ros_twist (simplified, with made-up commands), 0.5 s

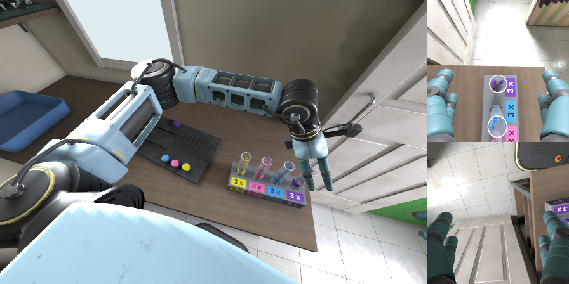R 327 -386 250, 0 0 -100, 0 100 0, 112, tips 19 -66 131, 19 66 131, -19 66 131, -19 -66 131. L 411 -142 207, 9 -57 -81, -98 -19 3, 112, tips 19 65 132, 19 -65 131, -19 -65 131, -19 65 131. Base. Head 26 53. Camera 119 31 563, 53 26 -80, 44 -90 0

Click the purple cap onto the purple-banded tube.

right_twist: {linear: {x: 0.000, y: 0.000, z: 0.000}, angular: {x: 0.00, y: 0.00, z: 0.00}}
right_gripper: {position: 0.112}
right_thumb: {thumb_x: 0.000, thumb_y: 0.000, thumb_z: 0.000}
right_index: {index_x: 0.000, index_y: 0.000, index_z: 0.000}
right_middle: {middle_x: 0.000, middle_y: 0.000, middle_z: 0.000}
right_ring: {ring_x: 0.000, ring_y: 0.000, ring_z: 0.000}
left_twist: {linear: {x: 0.009, y: 0.047, z: 0.026}, angular: {x: 0.04, y: 0.11, z: 0.14}}
left_gripper: {position: 0.082}
left_thumb: {thumb_x: 0.000, thumb_y: -0.039, thumb_z: 0.000}
left_index: {index_x: 0.000, index_y: 0.037, index_z: 0.001}
left_middle: {middle_x: 0.000, middle_y: 0.037, middle_z: 0.001}
left_ring: {ring_x: 0.000, ring_y: -0.038, ring_z: 0.001}
cmd_vel: {linear: {x: 0.000, y: 0.000}, angular: {z: 0.000}}
head: {pan: 0.00, tilt: 0.00}
